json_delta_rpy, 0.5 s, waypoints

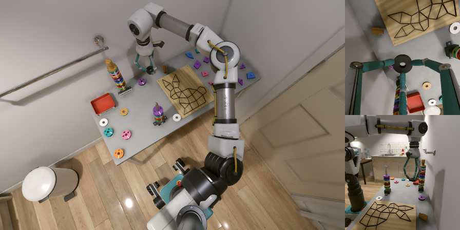R 682 -309 962, 1 0 -100, -51 86 -1, 40, tips 0 -29 198, 24 18 199, -17 10 197. Camera 163 -44 1721, 27 -23 -93, -64 -77 0

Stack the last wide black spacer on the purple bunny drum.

{"arm": {"position": {"x": -128.7, "y": 67.6, "z": 79.6}, "rotation": {"roll": 0.2, "pitch": 0.5, "yaw": 6.4}, "grip": 0.14, "thumb": {"thumb_x": 0.0, "thumb_y": 14.8, "thumb_z": -3.0}, "index": {"index_x": -13.1, "index_y": -20.1, "index_z": -6.0}, "middle": {"middle_x": 8.6, "middle_y": -5.2, "middle_z": -3.0}}}
